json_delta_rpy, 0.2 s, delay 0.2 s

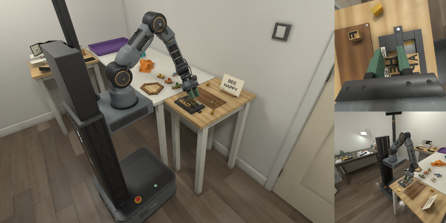R 450 -178 72, -7 -66 -75, -99 10 0, 29. Base. Camera -315 -840 702, 51 63 -59, 75 -66 -5

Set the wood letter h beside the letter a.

{"arm": {"position": {"x": -11.9, "y": -4.4, "z": -2.4}, "rotation": {"roll": -0.3, "pitch": 0.2, "yaw": 0.7}, "grip": 0.00}}
